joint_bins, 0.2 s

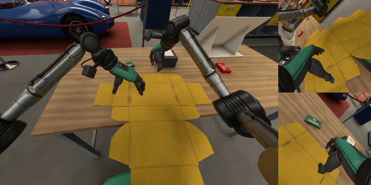R joints 69 28 -33 89 42 -97 21, 626 -177 876, -18 -2 -98, 97 16 -18, 39, tips 16 9 119, 16 82 115, 6 44 74, -10 41 67, -21 39 60. L joints 72 25 -51 100 84 -87 -33, 474 -18 867, -1 2 -100, 11 99 2, 96, tips 15 12 123, 21 -106 124, 4 -106 125, -13 -107 122, -28 -104 102. Torso joints 156. Base. Head -9 35. Camera 190 -13 1192, 64 -12 -76, -15 -99 4

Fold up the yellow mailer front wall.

136 110 118 98 118 143 125 67 129 134 123 128 121 127 128 128 128 128 128 128 128 128 128 122 115 116 119 113 140 128 255 128 128 128 128 128 128 128 128 128 128 128 128 128 128 128 128 128 128 128 128 128
